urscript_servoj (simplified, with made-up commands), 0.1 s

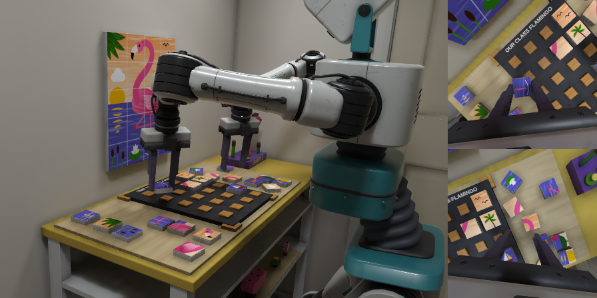R joints 106 38 -115 107 -91 73 -81, 472 -188 81, 13 -8 -99, -52 -85 0, 64. L joints 98 27 -108 85 95 -69 22, 547 116 78, 12 -8 -99, -57 -82 -1, 48. Torso joints 281. Base. Camera -92 993 455, 44 -86 -24, -88 -47 6
right: servoj([1.8493, 0.6621, -2.0150, 1.8620, -1.5894, 1.2725, -1.4146])
right: rq_move(127)
left: servoj([1.7180, 0.4722, -1.8884, 1.4781, 1.6653, -1.2020, 0.3808])
left: rq_move(159)
set_torso([0.281])
set_base([0.000, 0.000, 0.0000])

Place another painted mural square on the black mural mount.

right: servoj([1.8398, 0.6823, -2.0111, 1.7771, -1.5511, 1.2931, -1.3703])
left: servoj([1.7202, 0.4587, -1.8687, 1.5671, 1.6620, -1.2141, 0.3250])
left: rq_move(164)
